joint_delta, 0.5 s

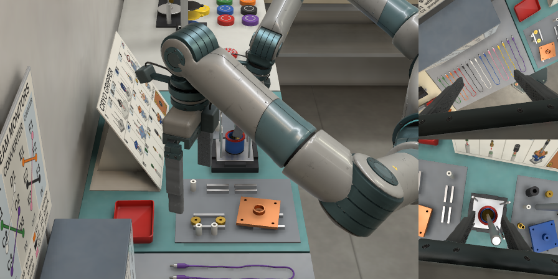R joints 115 27 -118 119 -92 60 70, 564 -82 897, 24 9 -97, 35 -94 0, 65. L joints 162 64 -134 87 -65 116 -163, 452 560 1211, 0 0 -100, 0 -100 0, 128. Torso joints 609. Base. Camera 105 1450 1979, 27 -77 -58, -94 -34 1

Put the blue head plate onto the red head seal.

R609515572446679586391540 L500499500499500500499500 B500500500
